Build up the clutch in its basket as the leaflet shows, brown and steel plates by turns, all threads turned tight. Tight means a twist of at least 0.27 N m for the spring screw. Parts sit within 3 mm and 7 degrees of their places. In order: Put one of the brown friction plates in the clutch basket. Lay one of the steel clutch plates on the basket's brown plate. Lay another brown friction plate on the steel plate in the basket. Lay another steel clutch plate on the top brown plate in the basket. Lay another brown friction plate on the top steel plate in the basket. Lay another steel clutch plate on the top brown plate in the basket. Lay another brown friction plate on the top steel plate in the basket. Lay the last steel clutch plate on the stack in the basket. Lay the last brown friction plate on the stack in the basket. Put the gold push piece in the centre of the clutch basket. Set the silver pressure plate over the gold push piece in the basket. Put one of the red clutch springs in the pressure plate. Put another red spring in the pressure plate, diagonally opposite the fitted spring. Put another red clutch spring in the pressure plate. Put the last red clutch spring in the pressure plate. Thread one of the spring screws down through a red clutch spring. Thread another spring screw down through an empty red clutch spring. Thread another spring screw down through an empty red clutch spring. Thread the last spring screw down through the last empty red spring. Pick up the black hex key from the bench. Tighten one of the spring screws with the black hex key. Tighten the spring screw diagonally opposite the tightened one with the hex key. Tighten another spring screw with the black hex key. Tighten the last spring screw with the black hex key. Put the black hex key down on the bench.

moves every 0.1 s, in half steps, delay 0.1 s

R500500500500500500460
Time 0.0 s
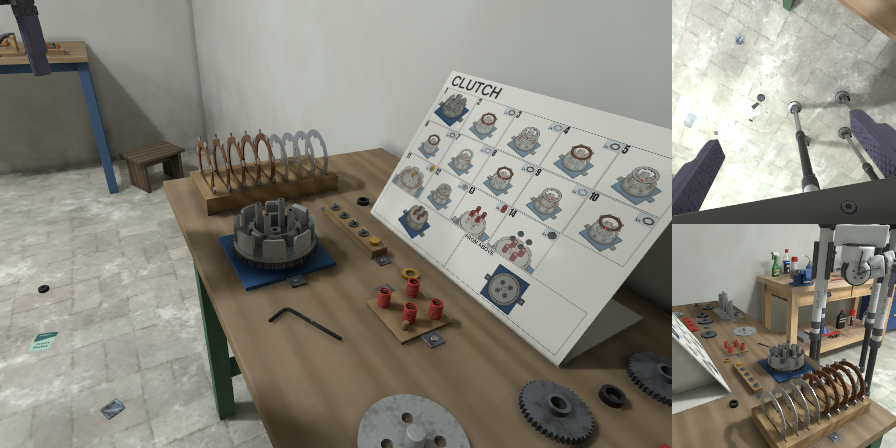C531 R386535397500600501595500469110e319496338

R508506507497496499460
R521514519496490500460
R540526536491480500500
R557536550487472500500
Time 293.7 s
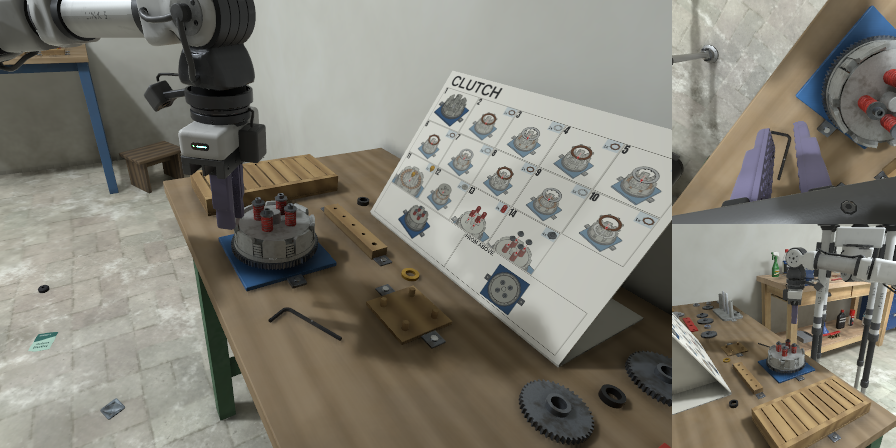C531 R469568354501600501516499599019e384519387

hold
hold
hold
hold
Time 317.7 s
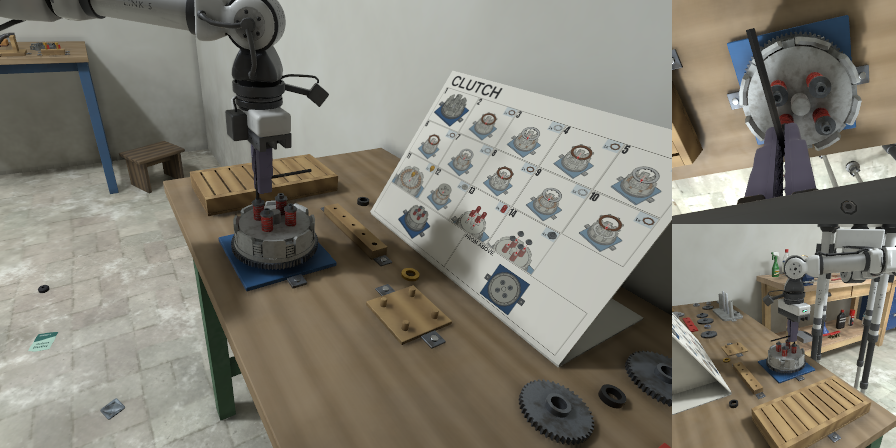C531 R475573389500600501551501414004e383507385

hold
hold
R501502497500522500500
R503502496500544500500
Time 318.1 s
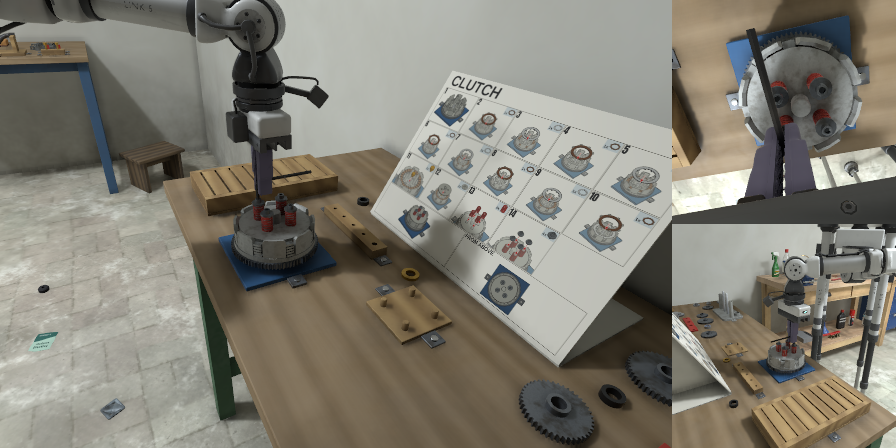C531 R475574389500600501550500414004e384508386

R502502495500558500500e501508502
R502502495500560500500
R500502496500560500500
R500502496500558500500e501508502
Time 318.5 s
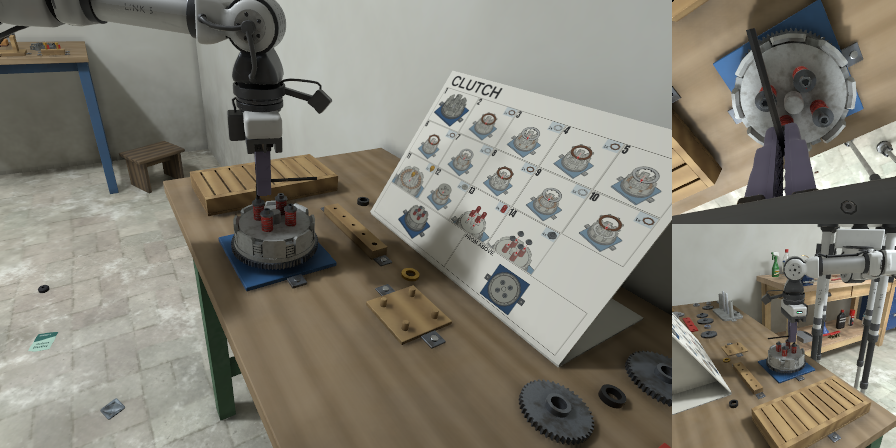C531 R475574388500600501514501401004e384510386

R500502496500558500500
R500502496500558500500
R500502496500558500500
R498502496500558500500e498508501
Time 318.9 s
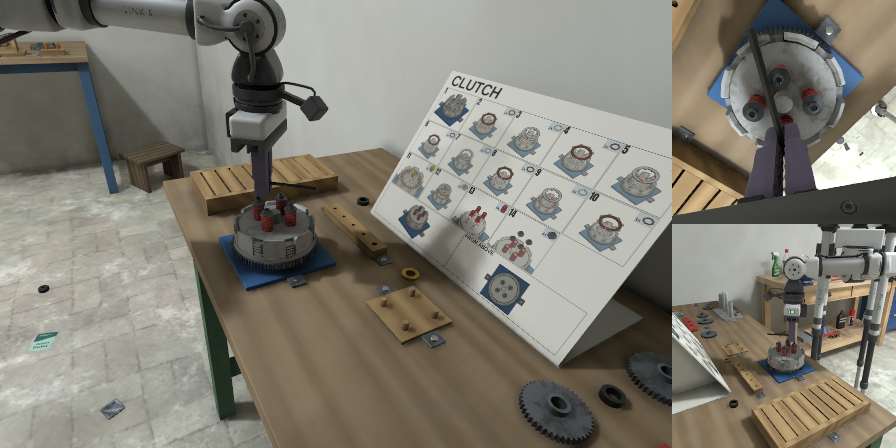C531 R475574387500600501474501403004e384512386

R498502496499558498500
R498502496498558501500
R498502496500556500500e498506501
R498502496500556500500
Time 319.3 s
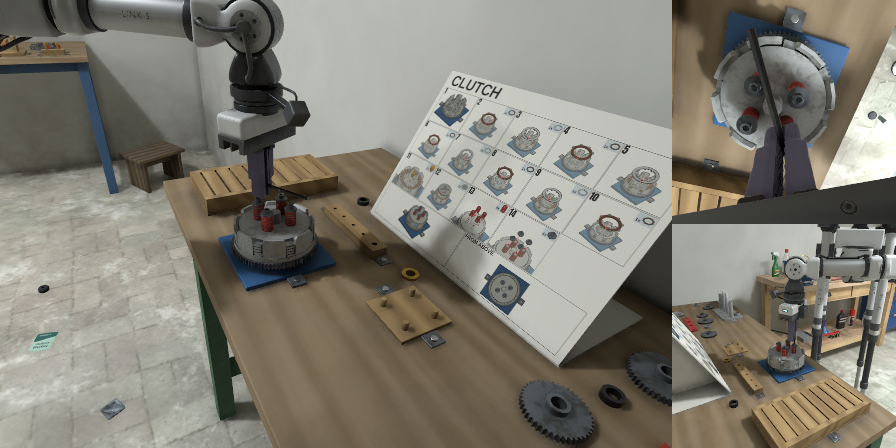C531 R475574386500600501438501421004e383513387

R496502497499558498500
R496502497500558500500e496506500
R496502497500558500500
R496502497500558500500
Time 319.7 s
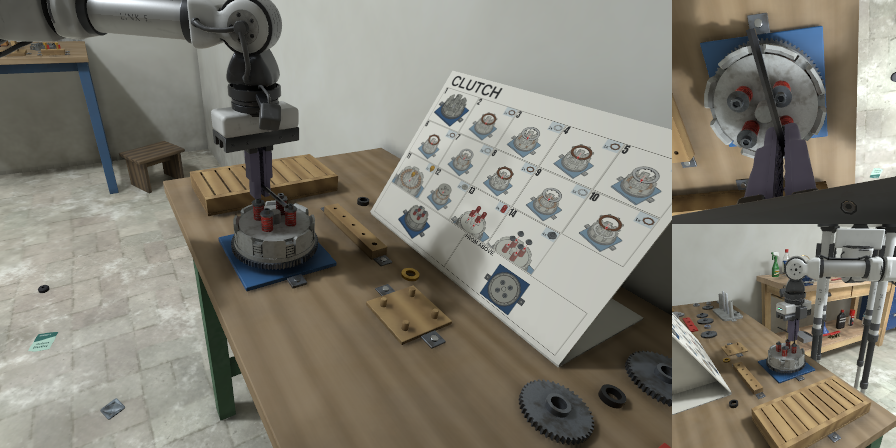C531 R474574385501600501413501451004e382514387

R496502497498558501500
R497502499498558501500e494508501
R496502500499558498500
R496502500499556498500
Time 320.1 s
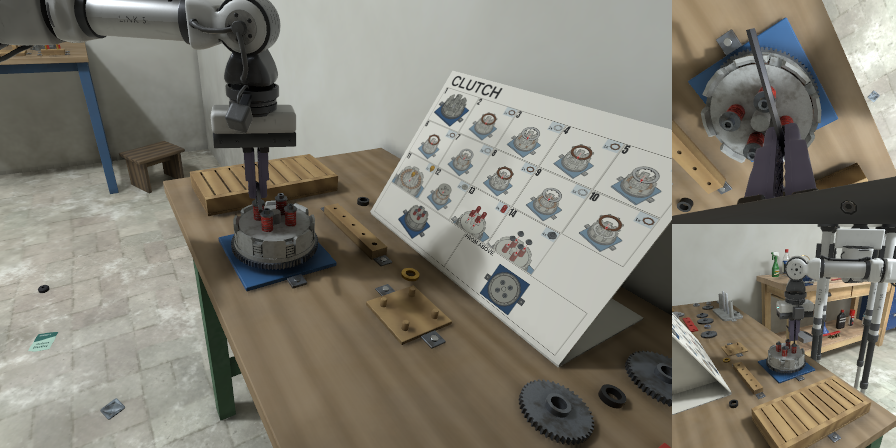C531 R473574385500600500401500489004e381516387

R496502500500556500500e496508500
R496502500500558500500
R496502502500560500500e496506500
R502500499500482500500
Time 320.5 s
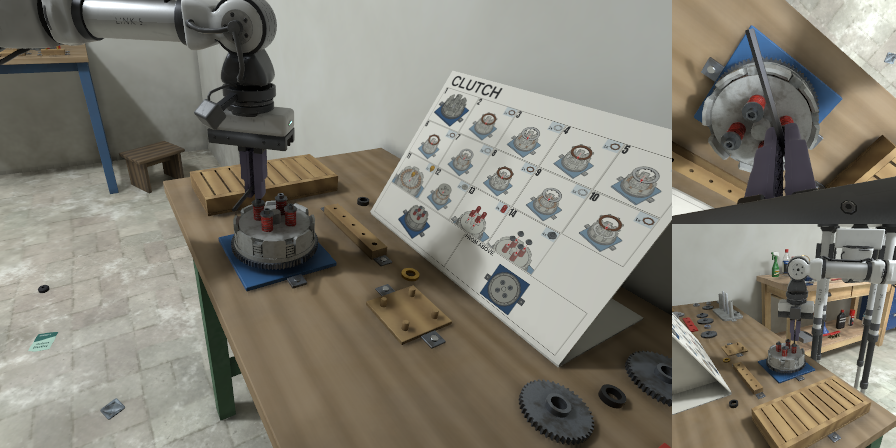C531 R472574385501600500404501528004e380518387

hold
hold
hold
hold
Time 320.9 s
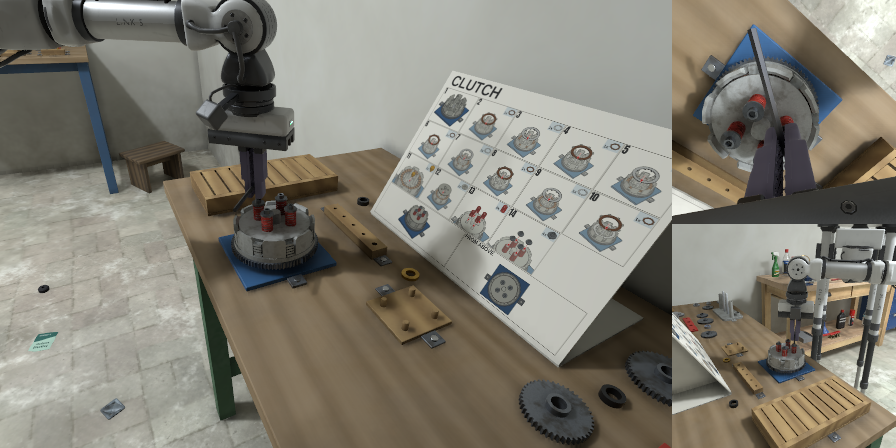C531 R472574385501600500401501516004e381518387

R500500500500512500500
R498500501500526500500e497496499
R498500501500534500500
R498500501500532500500
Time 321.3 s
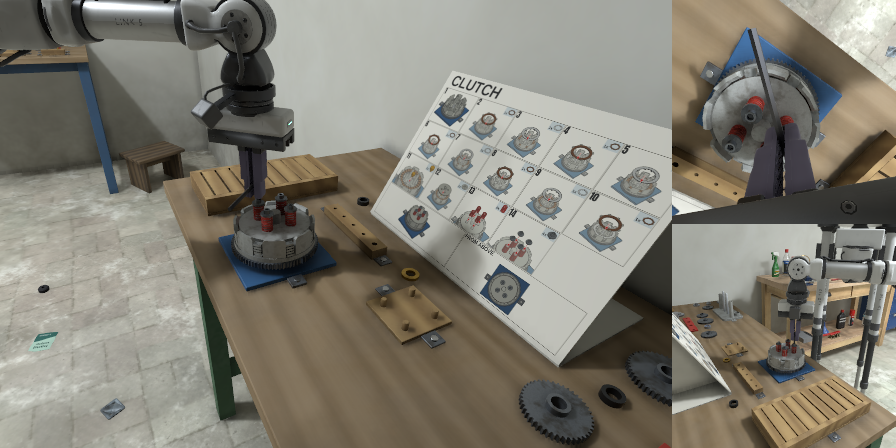C531 R472574385501600500404501529004e380517387

R498500501500520500500
R500500500500510500500
R500500500
hold
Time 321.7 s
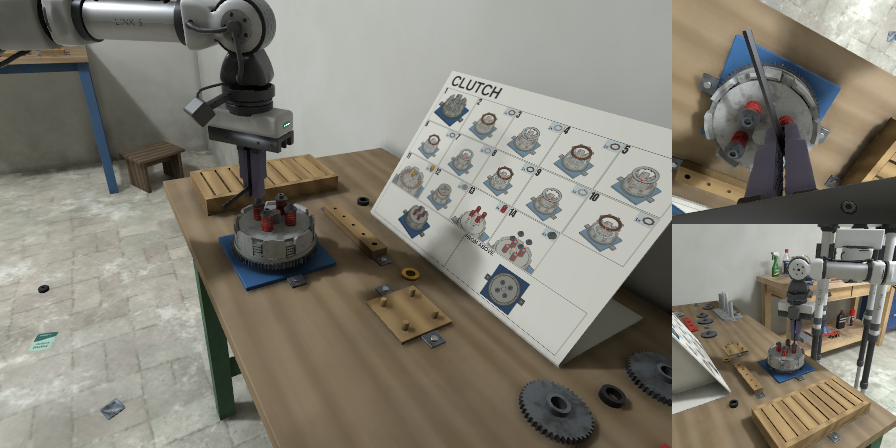C531 R472574385500600500407500537005e380518387

R500500500501504497500
hold
hold
R500500500500504500500
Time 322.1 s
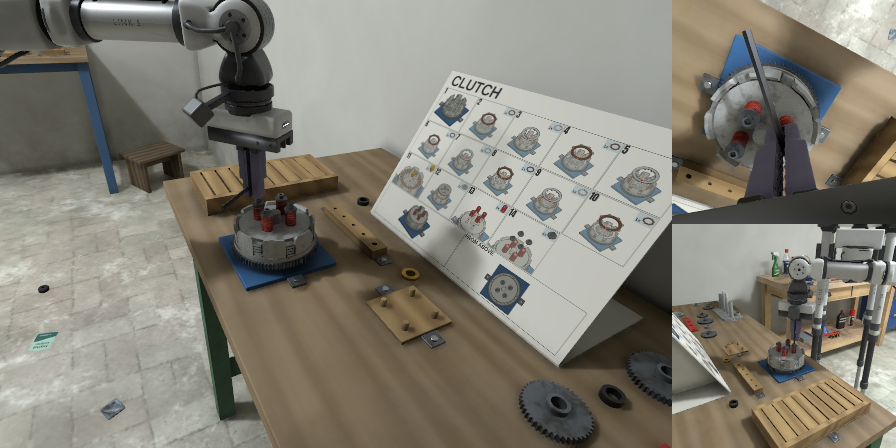C531 R472574385501600500407501537005e380518387

R500500500500496500500
R502500499500480500500
R502498499500476500500
R502494499500484500500
R500490500500494500500
